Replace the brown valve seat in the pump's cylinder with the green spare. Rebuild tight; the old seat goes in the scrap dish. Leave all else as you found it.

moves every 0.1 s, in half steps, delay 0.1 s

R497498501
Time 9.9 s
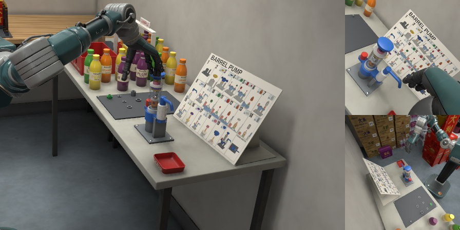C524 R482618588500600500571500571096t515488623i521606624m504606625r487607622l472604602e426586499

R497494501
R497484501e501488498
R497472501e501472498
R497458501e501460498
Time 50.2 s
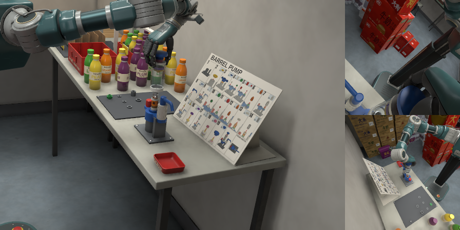C524 R497620634500600500423500436041t515518624i521574625m504574626r487567621l472569609e483565580

R506516559500546500500e501514546
R508538576500566500500e503528547
R507548578500580500500e509540536
R507556573501588498500t501516497i500492499e512548513
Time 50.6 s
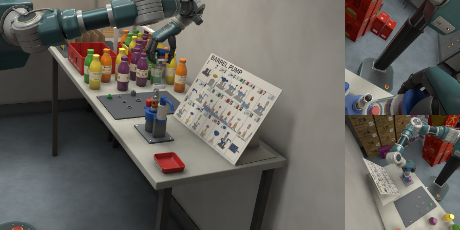C524 R498623648500600500405500470041t515518624i521573625m504574626r487567621l472569609e482565588

R507558566501590498500r500498500e514556494
R507556562501590498500e514558480
R505552561503590499500e512548472
R504552563503590499500e507534472
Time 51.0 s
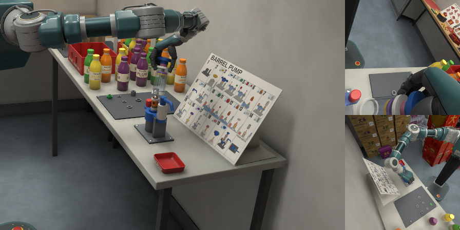C524 R501636662500600499406500534042t515518624i521573625m504575626r487566622l472569609e485576589

R503556564501592498500e504518479
R505562565501590498500e503514490
R505570565503584499500e501512503
R505572561503572499500e501520516
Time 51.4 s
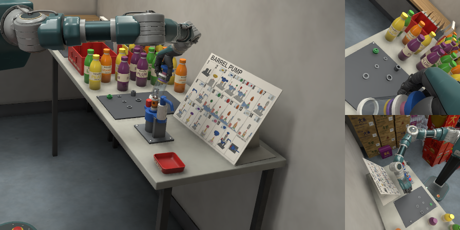C524 R502646674500600499440501580042t515518624i521573625m504575626r487566622l472569609e486580585

R501562541502548496500e501524516
R500548518502526496500
R495532504
R497518501
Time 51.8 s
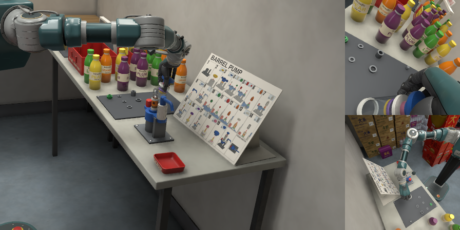C524 R503661684500600499475501597042t515518624i521573625m504575626r487566622l472569609e486584588

R496508500
R496506500500500500500t500515498i499493499r501500500l501499500
hold
R496506498
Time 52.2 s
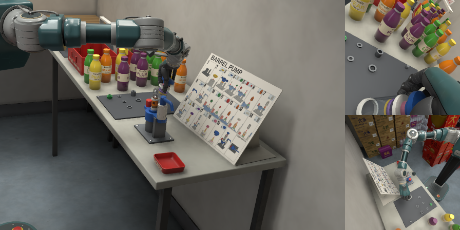C524 R503662684500600500476500597042t515517624i521573625m504574625r488566622l472569609e486585588

R497498501500500500500
hold
hold
hold
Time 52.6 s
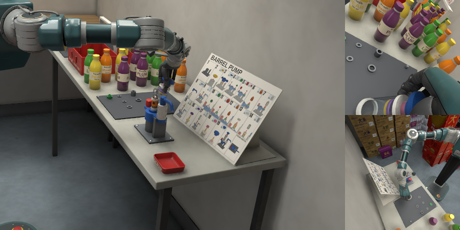C524 R503662684500600500476500597042t515517624i521573625m504574625r488567622l473568609e486585589

hold
hold
R497498501
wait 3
R495502497t500514498i500494499m500494499r500499499
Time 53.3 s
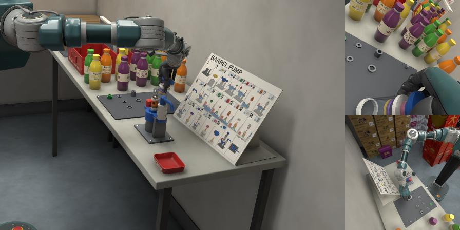C524 R503661684500600500476500597042t515517624i521573625m504574625r488567622l473568609e486585589

R495508497t500506500i500498500m500498500r500499500
Rt500499500i500501500m500501500r500501500
R496508498t500499500l500501500
Rt500499500i500502500m500502500r500503500l500503500
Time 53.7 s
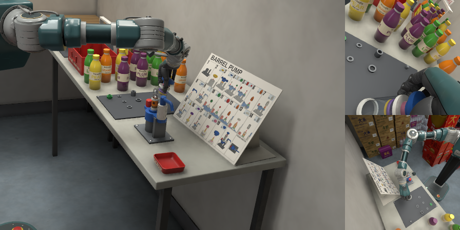C524 R503662684500600500476500597044t514516625i521574626m504575626r488567622l473568609e486585588

Rt500498500i500502500m500503500r500503500l500504500
Rt500496500i500505500m500505500r500505500l500506500
R496496498t501492500i500510500m500509500r500514500l500516500
R496482498t501488500i500514500m500513500r500519500l500518500
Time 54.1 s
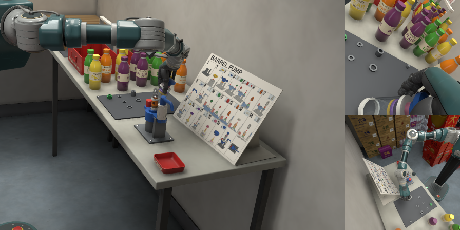C524 R503663684500600500476500597049t514513625i521577626m504578626r488571622l473573609e486586588

R498466499t500485500i500516500m500515500r500521500l500517498
R497448501t500490500r500515500
R496434500l500506497
R494424490500506500500e497460483
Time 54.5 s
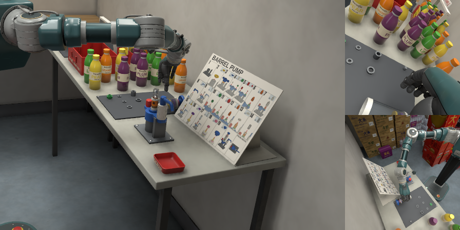C524 R503657684500600500476500597082t515498625i521595626m504595626r488594622l473593608e486583587

R493424474500514500500e495448466
R491434444500526500500e492446433
R487448415498536499500e488464400
R483462397499546502500e485490380
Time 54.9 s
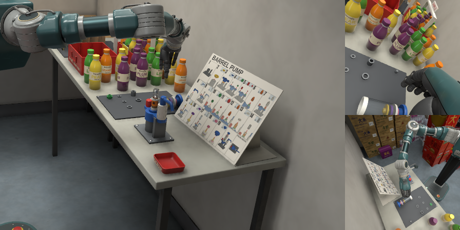C524 R502642678500600500486500599084t515497625i521596626m504596626r488597622l473594607e485572578

R480474393499552502500e480516376
R480486393499554502500e475538377
R482494394500554500500
R483502397498548499500
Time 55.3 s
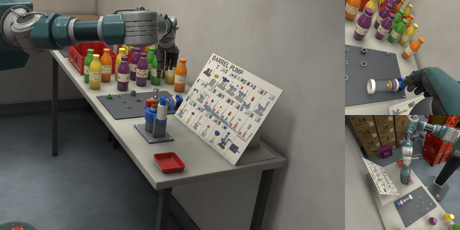C524 R499636655500600500522500598084t515497625i521596626m504596626r488597622l473594607e480574551

R483512406497538501500
R489524434497526501500
R493528461498516499500
R495520484
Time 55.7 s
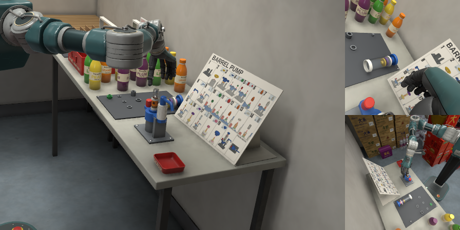C524 R496638636500600501549499587084t515497625i521596626m504596626r488597622l473594607e472582533

R496508495
hold
hold
hold
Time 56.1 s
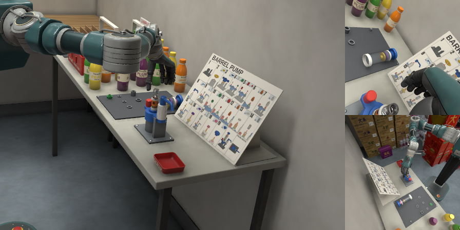C524 R496640634501600500551500586084t515497625i521596626m504596626r488597622l473594607e471584531

Rt500499500i500502500m500501500r500498500
Rt500496500i501505500m500504500r500481497l499498501
Rt500493499i502507499m501507500r501456483l503468500
Rt500493499i502507499m502508500r502449458l506446480
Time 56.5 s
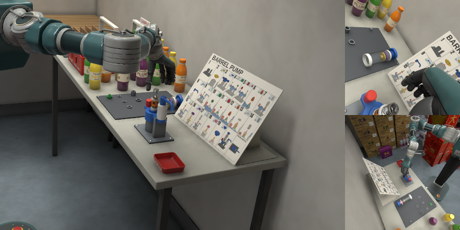C524 R496640634501600500551500586091t515494625i522600626m504598626r488584621l473591608e471584531

Rt500495499m502507500r502467452l505453456
Rr501488467l501480456
Rr501498488l501498476
Rr500500497l501501491
